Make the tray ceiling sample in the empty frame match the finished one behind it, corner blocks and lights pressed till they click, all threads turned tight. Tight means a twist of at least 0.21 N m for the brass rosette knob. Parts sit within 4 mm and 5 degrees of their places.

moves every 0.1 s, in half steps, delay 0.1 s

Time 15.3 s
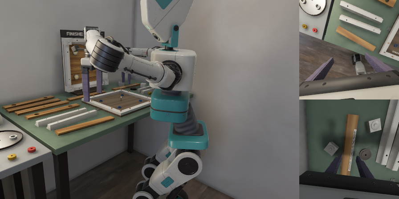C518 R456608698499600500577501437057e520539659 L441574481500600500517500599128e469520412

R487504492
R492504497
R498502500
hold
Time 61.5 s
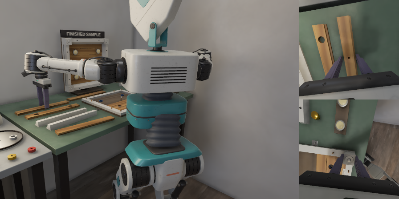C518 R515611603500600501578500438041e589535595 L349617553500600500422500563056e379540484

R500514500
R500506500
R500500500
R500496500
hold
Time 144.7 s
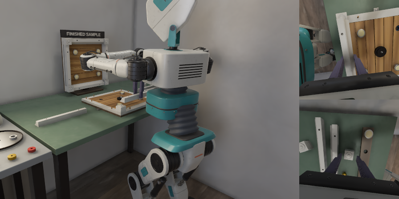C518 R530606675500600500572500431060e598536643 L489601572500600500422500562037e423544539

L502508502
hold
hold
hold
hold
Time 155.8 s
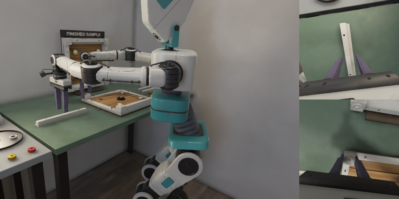C518 R401611590500600500562500578041e471541618 L390608519500600500422500562053e443545467

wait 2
R500516500
R500506500
R500500498500500500500
R500496498
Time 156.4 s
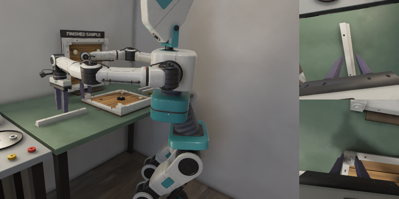C518 R401611590500600500562500578041e471541618 L389609519500600500422500562053e443545467

R500494498
hold
hold
R500498498
R500502498500500500512
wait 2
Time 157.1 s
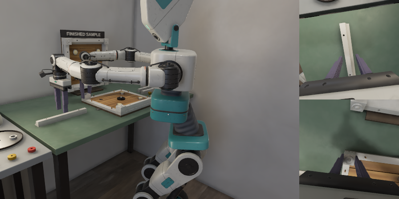C518 R401611590500600500562500578041e471541618 L389608519500600500422500562053e443545467

hold
R502500502500500500492
R502490502
R502474502
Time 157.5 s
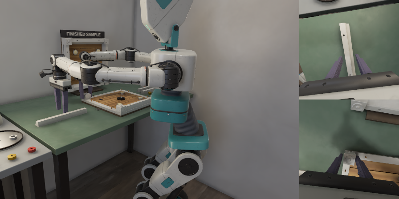C518 R402610590500600500562500578053e471540618 L389608519500600500422500562053e443545467

R505452505
R517438511500502500500
R546452529500506498500e533470549
R576474546500508500500e557478581
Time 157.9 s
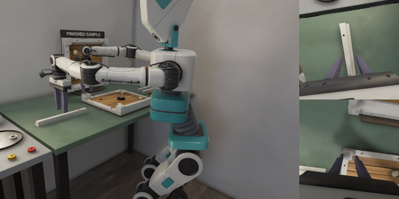C518 R406599593500600500564500577045e475535624 L389608519500600500422500562053e443545467

R589492555500508500500
R593496556498508498500
R593498554498510498500
R593500554500510498500
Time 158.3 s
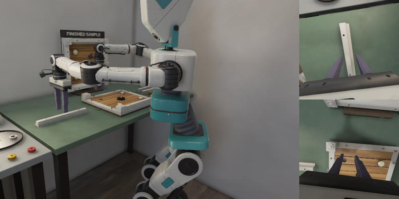C518 R426598605499600500569501573045e492534643 L389609519500600500422500562053e443545467

R593500554500510498500
R591502556498510498500
R591502556498508498500
R593502556500508498500
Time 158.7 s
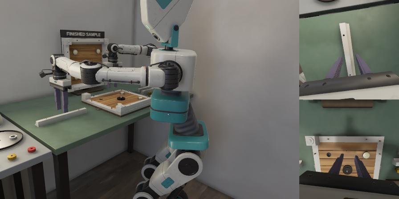C518 R448598618499600500574501567045e512536654 L389608519500600500422500562053e443545467

R593502554501510496500
R591502554501510496500
R591502556500508498500
R591500556500508498500
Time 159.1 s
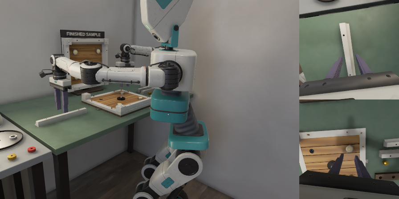C518 R466598629499600500578501562045e534540660 L389609519500600500422500562053e443545467

R591500556500510498500
R591504554500510498500
R591508554500510498500e604528481
R591510554500510498500e601532474
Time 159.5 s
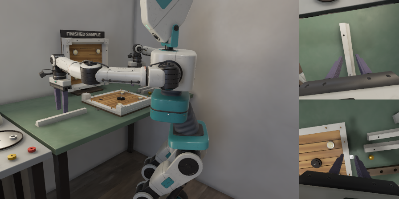C518 R486599641499600500583501556045e558545658 L389609519500600500422500562053e443545467

R589516554500508498500e594532467
R586524551500508498500
R569534542500508498500
R550540532
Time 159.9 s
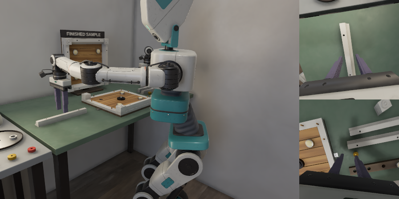C518 R504604652499600500586501551045e578551650 L390608519500600500422500562053e443545467

R528534516500502500500
R511522506500502500500
R502510502
hold
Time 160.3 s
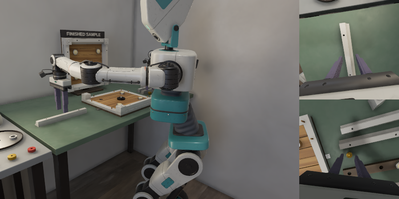C518 R508609654500600499586501550045e582552647 L389608519500600500422500562053e443545467

hold
hold
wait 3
R500506500500506500500
R500514502500510498500 L500504500
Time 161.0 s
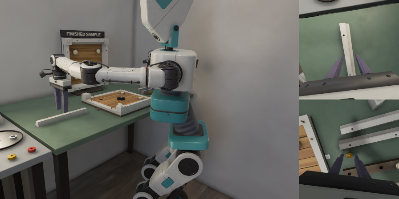C518 R507609654500600500587501549045e582551648 L389608519500600500422500562053e443545467

R500520502e502504500 L500524500
R500524500e502506498 L502544502500502500500
R500524500 L500546502
R500522500 L500536500
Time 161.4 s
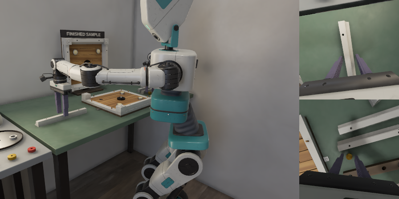C518 R507614654501600500589500546045e582552648 L390616519500600500422500563053e443549467

R500516500 L500522500
R500508500 L500512500
hold
hold
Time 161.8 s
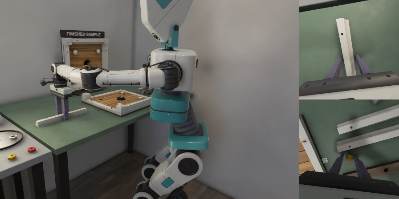C518 R507617654501600500589500546045e582552648 L390619519500600500422500563053e444550467

R500500500500500500473 L500498500500500500476
hold
L500500500
hold
hold
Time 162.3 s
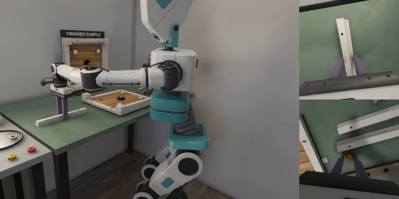C518 R507617654501600500589500546027e582552648 L390619519500600500422500563037e444550467

hold
R500498500 L500498500
R500488500 L500488500
R500472500 L500474500
R499450496 L500450500
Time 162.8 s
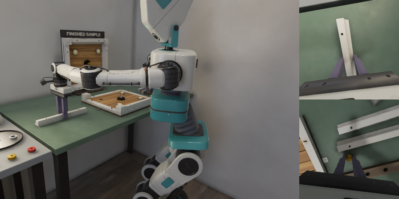C518 R507612654500600500589500546026e582551648 L390615519500600500422500563037e443549467

R492434489500496500500e484504510 L500432500
R471438465500488500500 L500426500
R450452442500480500500 L500434500
R438468428500476500500 L500456500
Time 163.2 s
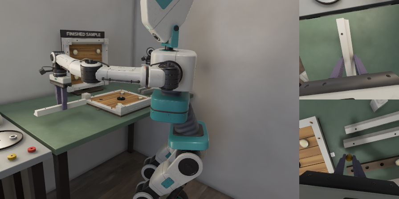C518 R500600645500600501583500556026e574550652 L390600519500600500422500563037e443542467

R434482424500474500500 L500476500
R433492421498474500500 L500490500
R433496421498474502500
R433498421498472502500
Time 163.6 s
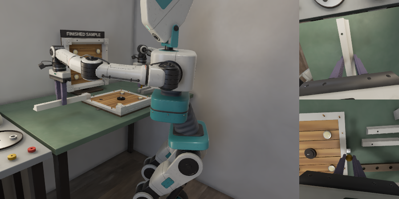C518 R487598630501600500572499569026e554544659 L390598519500600500422500563037e443540467

R433498421498472502500
R433500421500474502500e393472500
R433502421500474502500e392470492
R432504423500474502500
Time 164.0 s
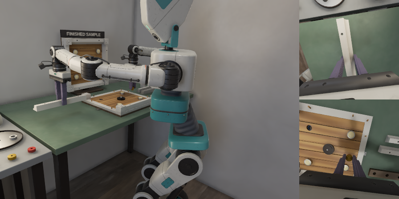C518 R472599612500600501556499583026e530538659 L390599519500600500422500563037e443540467

R434508424498474502500
R443512433498478502500 L500498500
R455518447498482502500
R474518470500490502500
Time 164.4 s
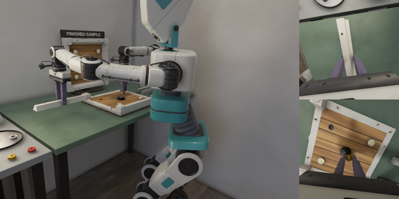C518 R459602597500600500541500591026e510536654 L390599519500600500422500563037e443540467

R491516491500496502500
R498508500
hold
hold
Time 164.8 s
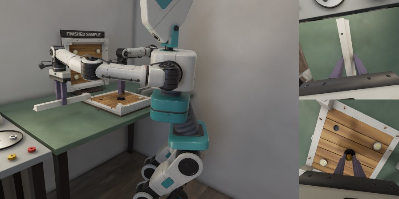C518 R458603597499600500540501592026e509536653 L390598519500600500422500563037e443540467

R500500500
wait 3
R500502500500500498500
R500504502
R500508502
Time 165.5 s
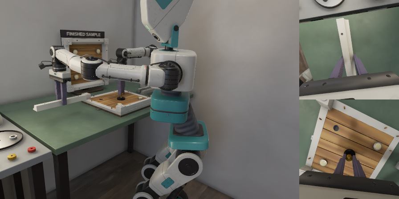C518 R458604597500600500540500592026e508537653 L390598519500600500422500563037e443540467

R500510500
R500510500
R500508500
R500506500
